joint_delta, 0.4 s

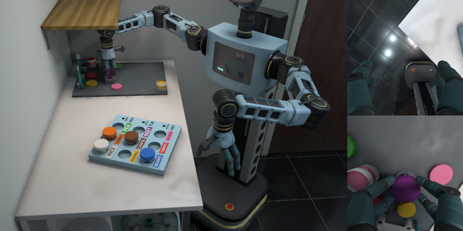R joints 69 107 -74 94 -84 85 101, 316 -602 884, 0 0 -100, 41 91 0, 34, tips 19 -24 130, 19 26 130, -19 30 131, -19 -28 131. L joints 87 44 -74 85 -93 104 -50, 533 236 948, 0 0 -100, 0 -100 0, 112, tips 19 66 131, 19 -66 131, -19 -66 131, -19 66 131. Torso joints 613. Base. Camera 1218 634 1676, -61 -53 -58, -67 74 2

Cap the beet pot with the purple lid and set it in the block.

R506501532497501538500485t499509498i500484496m500482496r500517496 L500501500502500500501500 B500500500
